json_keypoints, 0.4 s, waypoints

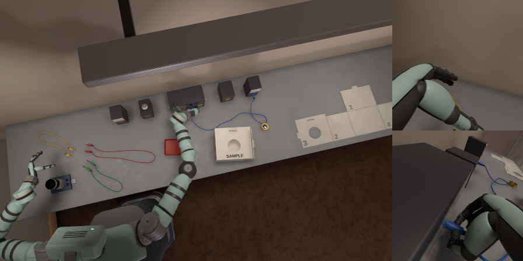R 658 -554 39, 42 -2 -91, -7 -100 -1, 1, tips 12 29 90, 15 46 93, 6 38 52. L 525 253 215, 45 -64 -62, -82 -57 0, 81, tips 13 10 103, 18 -89 104, 3 -89 105. Base. Camera 247 -471 1510, 19 -5 -98, -23 -97 0
{"right": {"points": [607.9, -551.3, 147.7, 659.0, -543.5, 38.9, 657.6, -564.1, 38.7], "thumb": [12.2, 28.8, 90.4], "index": [15.4, 46.5, 93.0], "middle": [5.7, 37.7, 52.3]}, "left": {"points": [471.1, 330.1, 289.3, 484.0, 223.9, 215.2, 566.3, 281.7, 215.0], "thumb": [12.7, 10.3, 103.3], "index": [17.8, -89.0, 104.3], "middle": [3.4, -89.5, 105.3]}, "base": [0.0, 0.0, 0.000]}

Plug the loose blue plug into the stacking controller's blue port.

{"right": {"points": [606.0, -551.2, 148.7, 657.2, -542.1, 40.0, 655.9, -564.6, 39.8], "thumb": [12.3, 27.7, 90.6], "index": [15.4, 47.5, 93.1], "middle": [5.7, 37.6, 52.3]}, "left": {"points": [469.5, 331.0, 289.6, 482.5, 224.6, 215.8, 564.8, 282.4, 215.5]}, "base": [-0.1, 0.0, 0.000]}
